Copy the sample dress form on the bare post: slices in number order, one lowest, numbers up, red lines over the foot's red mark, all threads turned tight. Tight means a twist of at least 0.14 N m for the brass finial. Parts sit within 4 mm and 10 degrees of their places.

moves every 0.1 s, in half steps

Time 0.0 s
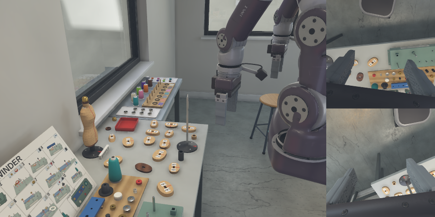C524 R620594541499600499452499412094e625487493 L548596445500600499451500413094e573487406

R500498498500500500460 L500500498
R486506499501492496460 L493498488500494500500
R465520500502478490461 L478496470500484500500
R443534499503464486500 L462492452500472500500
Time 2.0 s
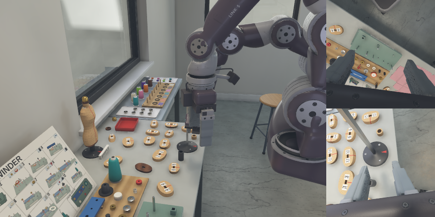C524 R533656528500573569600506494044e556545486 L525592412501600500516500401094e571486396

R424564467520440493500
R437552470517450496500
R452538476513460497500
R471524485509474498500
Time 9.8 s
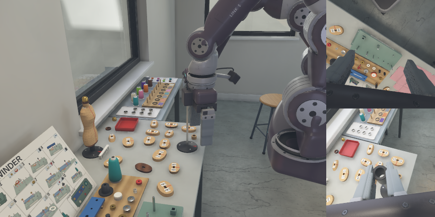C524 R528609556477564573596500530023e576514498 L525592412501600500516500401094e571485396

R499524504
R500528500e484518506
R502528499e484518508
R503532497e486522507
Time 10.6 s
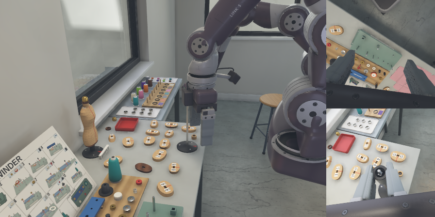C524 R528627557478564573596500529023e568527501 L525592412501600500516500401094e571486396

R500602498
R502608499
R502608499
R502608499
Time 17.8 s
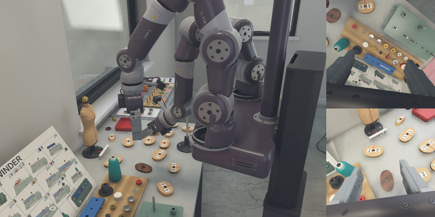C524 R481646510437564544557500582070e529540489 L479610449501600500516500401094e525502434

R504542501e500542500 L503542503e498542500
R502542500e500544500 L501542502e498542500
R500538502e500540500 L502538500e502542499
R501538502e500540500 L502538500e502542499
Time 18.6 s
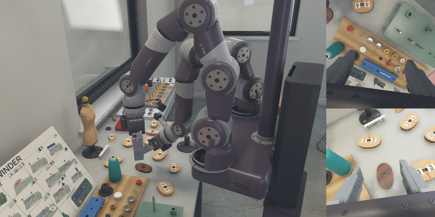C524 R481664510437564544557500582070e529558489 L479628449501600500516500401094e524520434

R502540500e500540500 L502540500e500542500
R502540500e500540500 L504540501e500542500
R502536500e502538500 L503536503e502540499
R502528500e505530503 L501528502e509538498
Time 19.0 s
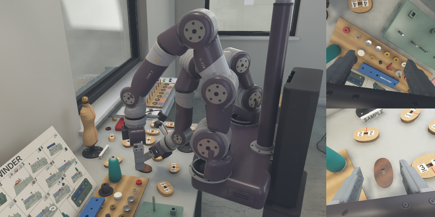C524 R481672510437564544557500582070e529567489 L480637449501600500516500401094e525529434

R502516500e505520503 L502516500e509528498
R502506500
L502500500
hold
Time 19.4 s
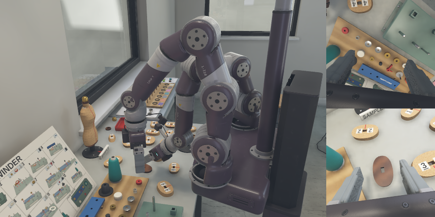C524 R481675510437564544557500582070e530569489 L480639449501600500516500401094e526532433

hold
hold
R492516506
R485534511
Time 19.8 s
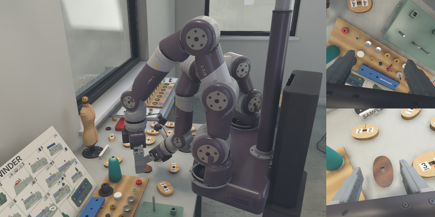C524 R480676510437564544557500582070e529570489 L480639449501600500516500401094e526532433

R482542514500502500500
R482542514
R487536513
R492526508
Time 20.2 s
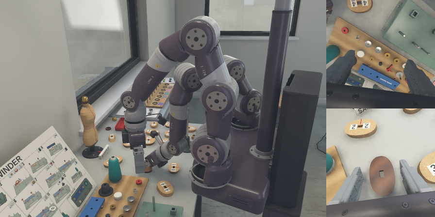C524 R476685513438564545558500582070e523579491 L479639449501600500516500401094e526532433

R495516505
R497510503
hold
hold
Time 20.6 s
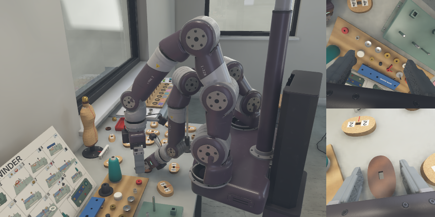C524 R475688514438564544558500582070e522582491 L479639449501600500516500401094e526532433

hold
R501500502500500500460
R500500502500500500460
R500498500500500500460
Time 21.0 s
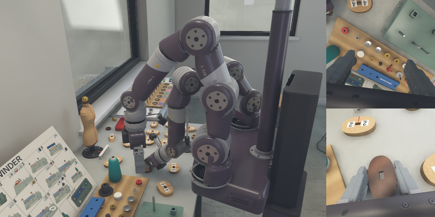C524 R475688514438564544558500582051e522582491 L479639449501600500516500401094e526532433

R502498500500500500490
R502498500500500500490
R502500500500500500490
hold
hold
R502498500
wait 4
R501500502
hold
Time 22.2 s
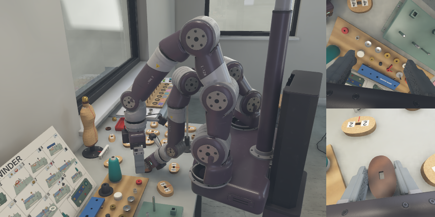C524 R475688514438564544558500582051e522582491 L479639449501600500516500401094e526532433

hold
hold
R502470500
R501436504500498498500
R502410517500488490500
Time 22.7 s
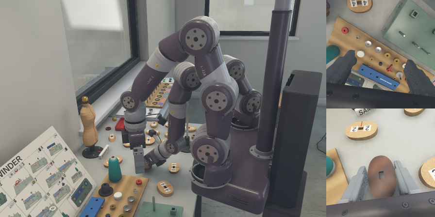C524 R475681514438565544557499582051e524576493 L479639449501600500516500401094e526532433

R502398535500476482500
R505394557498464473500
R509400572499456469500
R514416571498458473500
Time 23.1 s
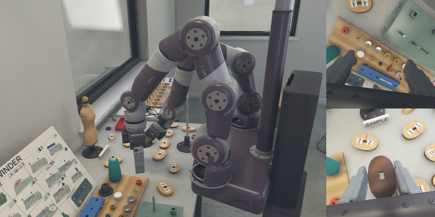C524 R475660524441576527534493594051e538552510 L479639449501600500516500401094e526532433

R516432561498462481500
R517438556497466485500e589484540 Le500498500
R522448553499472487500e602520520 Le500496500
R528460546498476489500e573518512 Le500496500
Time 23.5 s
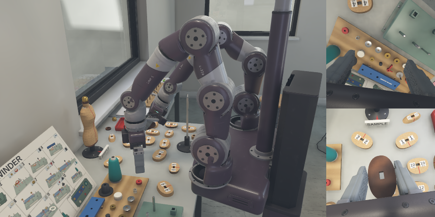C524 R479647536446583511508492599051e557549518 L479639449501600501516500401094e526532433

R526466537497476495500e534496512
R523468534497474495500e519488515
R523468534497474495500e515486516
R544456550495462497500e517480525
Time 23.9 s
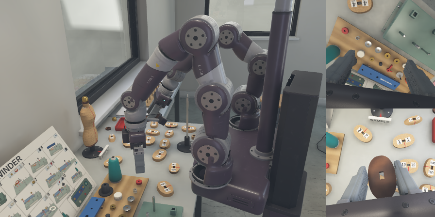C524 R484640543448585498489495599051e563547521 L479639449501600500516500401094e525532433

R568444568490446500500e511472540 Le502504499
R580438579487440503500e503474554
R583442582488442505500e497486563 Le507506498
R586440580488444505500
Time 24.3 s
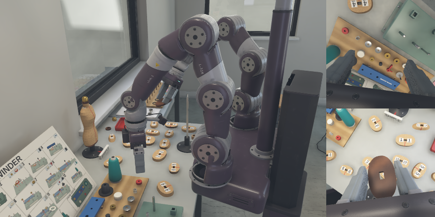C524 R499627559451582471450501586051e566542531 L480639449501600500516500401094e525532433

R592446572488446505500
R605446558488444507500
R615452542486442509500
R616462514482440508500
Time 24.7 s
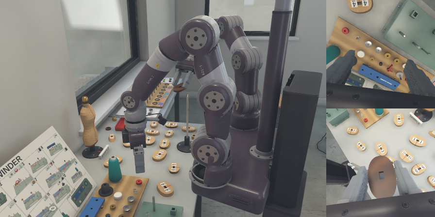C524 R521615571462575446419501559051e568544544 L480639449501600500516500401094e526532433

R609472485480440507500
R587482472482450508500
R561488469486462505500
R534494477491478502500
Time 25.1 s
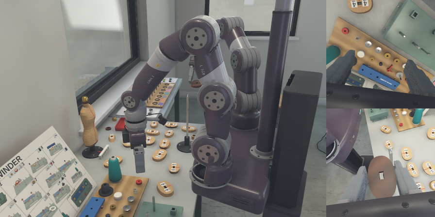C524 R540611567480565427404500527051e570546549 L480639449501600500516500401094e526532433

R513498491496490499500
hold
hold
hold
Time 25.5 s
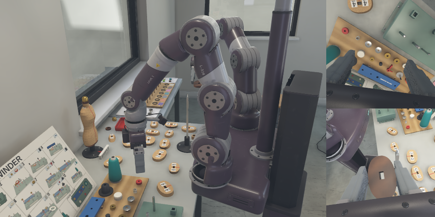C524 R541610566483564425403500522051e570546549 L480639449501600500516500401094e526532433

hold
R501498496
R501500494
hold
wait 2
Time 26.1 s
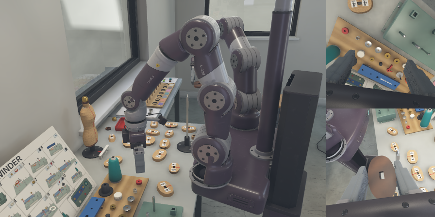C524 R541611565483564425403500522051e570546549 L480639449501600500516500401094e526532433

R482500481
R462500462
R450500451
R449502449
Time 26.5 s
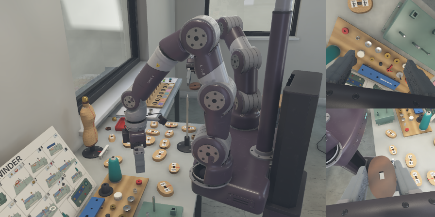C524 R534611559484565425402501522051e568545545 L480639449501600500516500401094e526532433

R459502457500502502500
R472502471
R483508484
R490514489
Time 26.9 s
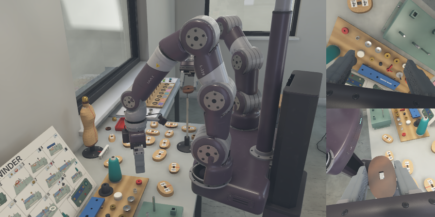C524 R527612553483564425403500523051e566544542 L480639449501600500516500401094e526532433

R496522493
R499526496
R500526498
R500528500
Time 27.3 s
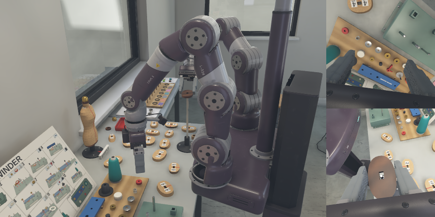C524 R526618552482564425403500523051e565546543 L480639449501600500516500401094e526532433

R500536500
R502546499
R500566500
R500584500
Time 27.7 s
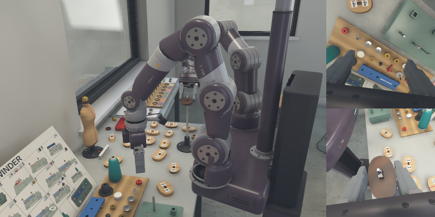C524 R526629552482564425403500523051e563550547 L480639449501600500516500401094e526532433

R500594500
R500600500
R498602500
R498602500
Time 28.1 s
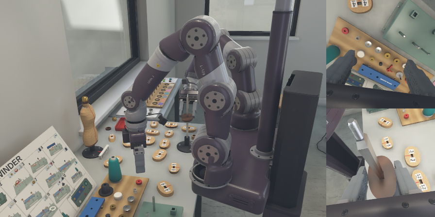C524 R527650552483564425403501523051e558560557 L480639449501600500516500401094e526532433

R498594501
R500582502
R498562500
R498542500
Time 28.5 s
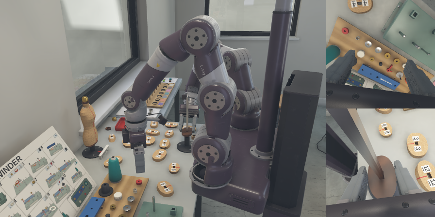C524 R527668552483564425403501523051e554572564 L480639449501600500516500401094e526532433

R498528501
R498516501
R498506500
R498500500
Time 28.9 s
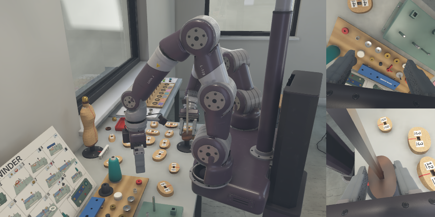C524 R527672552483564425403501523051e553575565 L480639449501600500516500401094e526532433

hold
hold
R498498500501500502515
hold
hold
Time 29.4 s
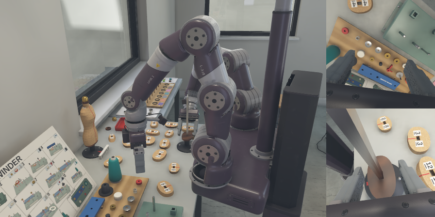C524 R526673552483565426403500523066e553575565 L480639449501600500516500401094e526532433

hold
R504488509 L499504512504496499482
R508474525 L493512537510486494500
R512460542500502500500 L486522565515476489500
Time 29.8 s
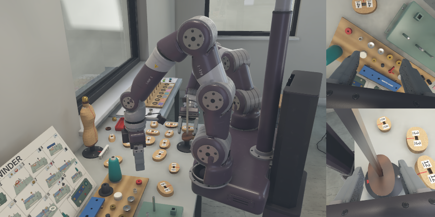C524 R527670555482565426403499523066e554574565 L479640453503600503521503402076e523533435

R519450558499504498500 L481530588522468487500
R539448559499512498500 L479534606526462486500
R569456547498528500500 L478536618527456484500
R591464534500540500500 L477536620527456484500
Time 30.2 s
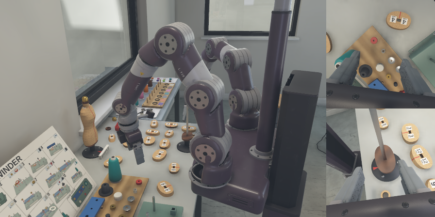C524 R535660566474564428406500534066e564569567 L474647475511597520548513413076e508538443

R601472526500544500500 L477536620528456484500
R598476520498542500500 L473534621528456484500
R587478515498540500500 L471532621527454484500
R573482512500534498500 L469532622527454484500
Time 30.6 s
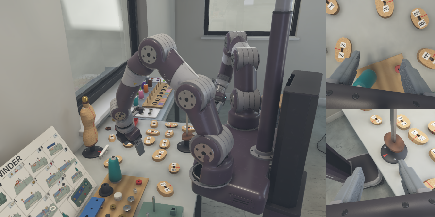C524 R556655572452564440422500562066e583563565 L470655501513591540575518436076e496548455

R558486506500526498500 L469532622527454484500
R539490501500516498500 L469532622526454486500
R517496498 L471530621526454486500
L471530621528454484500
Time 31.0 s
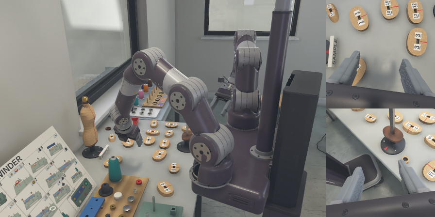C524 R564653573445565447431500572066e589561562 L464663528507581558593515467076e490560468

R500498498500500500500 L467528620528454484500
L467528613526454486500
L471524604524456487500
L476520589521462489500
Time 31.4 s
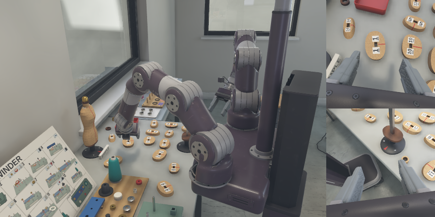C524 R564653573445565447431500572066e590561562 L457670553495570571600506501076e489575480

L484516568519470490500
L490510543514480495500
L496502517507490498500
hold
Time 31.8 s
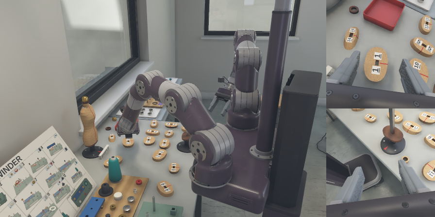C524 R564653573445565447431500572066e589561562 L455673563488565575599500516076e490582485

hold
hold
hold
L499498498
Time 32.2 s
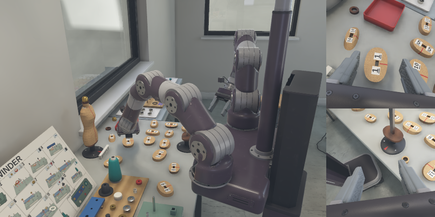C524 R564653573445564447431500572066e589561562 L455673563488564575599500517076e490582485

R500498498 L497498497
hold
hold
hold
L498516501
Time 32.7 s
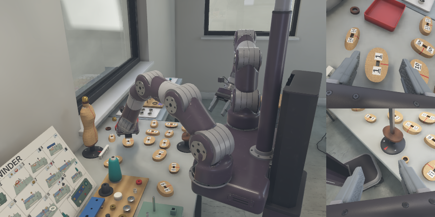C524 R564653573445564447431500572066e589561562 L455673563487564575599500517076e490582485

L496536507500500502500
L495546513
L496544517
L497534514
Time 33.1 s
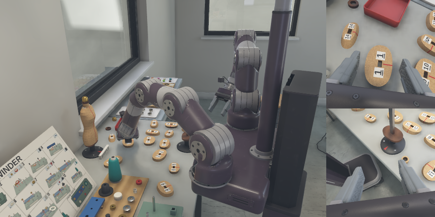C524 R564653573445565447431500572066e589561562 L454682567487565575599500516076e489591488

L498522510502500500500
L499514506
L499510504
hold
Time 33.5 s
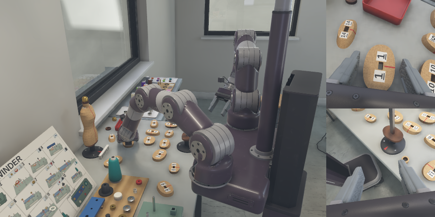C524 R564653573445565447431500572066e589561562 L453686569487564575599500516076e488596489

L500500498
hold
L500498498500500500460
L500498498500500500460
